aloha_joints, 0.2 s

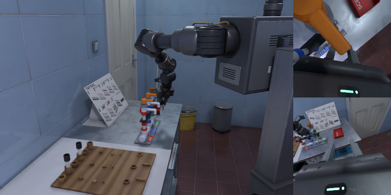R joints 81 54 -123 105 20 -7 -104, 605 -216 293, 66 67 -34, 71 -70 0, 48. L joints 88 19 -126 87 -46 -20 -21, 611 191 155, 36 1 -93, 4 -100 0, 34. Torso joints 930. Camera -646 788 682, 88 -35 -33, -37 -93 -1
[1.534, 0.334, -2.193, 1.515, -0.806, -0.348, -0.359, 0.31, 1.405, 0.943, -2.154, 1.837, 0.347, -0.125, -1.816, 0.43, 0.930]

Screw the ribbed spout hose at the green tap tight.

[1.533, 0.332, -2.191, 1.516, -0.813, -0.351, -0.347, 0.00, 1.405, 0.943, -2.154, 1.837, 0.347, -0.126, -1.816, 0.43, 0.930]
